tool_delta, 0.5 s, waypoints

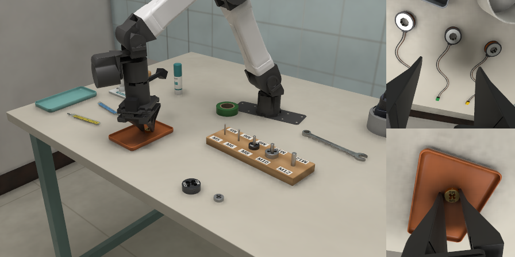R -123 475 956, 1 100 1, 97 -1 -24, 24. L 516 376 463, 3 100 -1, 83 -3 -56, 75. Camera 491, -1 45 89, 100 2 0

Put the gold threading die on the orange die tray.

R503507492498502498514
